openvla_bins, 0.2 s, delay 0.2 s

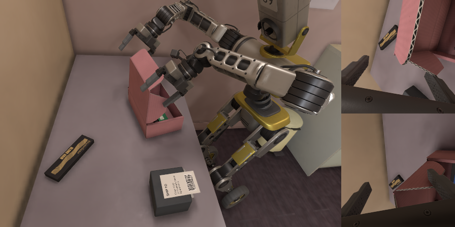R -164 -247 870, -68 71 18, 54 32 78, 108. L -50 -59 692, -76 59 29, 58 40 71, 107. Base. Camera 676, 12 -72 -69

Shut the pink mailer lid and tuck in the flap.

132 135 124 133 96 96 250 126 124 135 126 160 160 250 128 128 128
